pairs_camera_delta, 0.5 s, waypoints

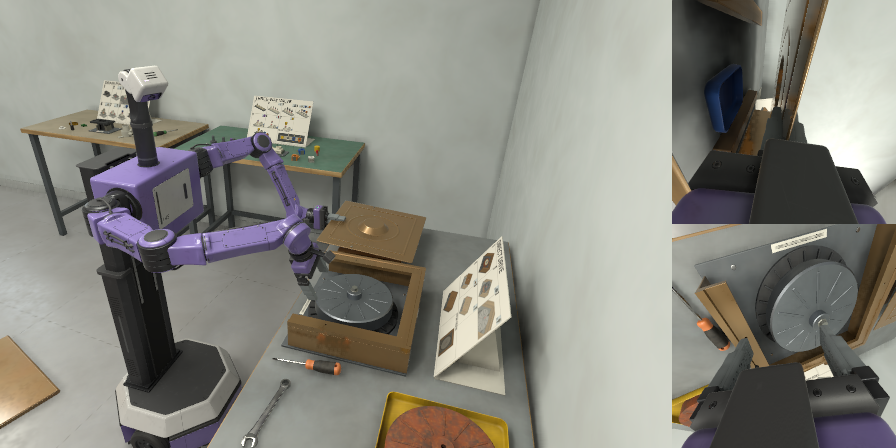R -54 171 1268, 28 72 63, 28 -70 66, 94. L 27 -13 1811, 95 14 -28, 0 -89 -46, 10. Base. Camera 941, 3 -88 -47

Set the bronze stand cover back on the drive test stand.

R: position x=-2 y=+0 z=-1 rotation rx=+0.0 ry=+0.1 rz=-0.1 | L: position x=-19 y=-3 z=-81 rotation rx=-0.9 ry=+1.1 rz=-1.1 grip=-10 | base forward=-1 left=+0 turn_left=+0.1
